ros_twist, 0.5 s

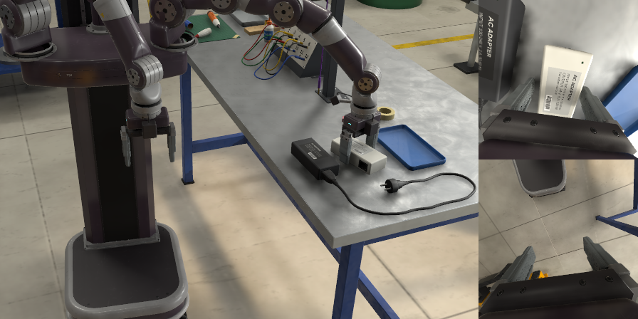R 406 81 118, 0 0 -100, 0 100 0, 94. L 333 650 21, 0 0 -100, -41 91 0, 88. Camera 1734 -12 955, -82 19 -54, 22 98 2

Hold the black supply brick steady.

right_twist: {linear: {x: 0.000, y: 0.000, z: 0.000}, angular: {x: 0.00, y: 0.00, z: 0.00}}
right_gripper: {position: 0.094}
left_twist: {linear: {x: -0.001, y: -0.001, z: 0.020}, angular: {x: 0.00, y: 0.00, z: 0.00}}
left_gripper: {position: 0.088}
